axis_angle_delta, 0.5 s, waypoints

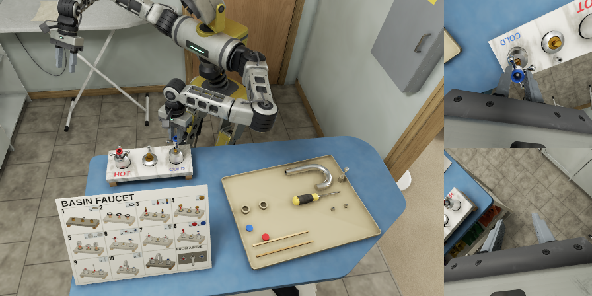R 498 -318 297, 46 12 -88, 24 -97 0, 52. L 405 159 172, 10 2 -100, 21 -98 0, 24. Base. Camera 922 748 1040, -52 -38 -76, -63 77 5

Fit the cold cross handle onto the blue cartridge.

right position: 0.0 0.0 0.0; rotation: 0.00 -0.02 1.00 0.5
left position: 1.2 0.3 -1.9; rotation: 0.18 -0.15 0.97 0.4; gripper: 1.4
base: 0.0 0.0 0.0
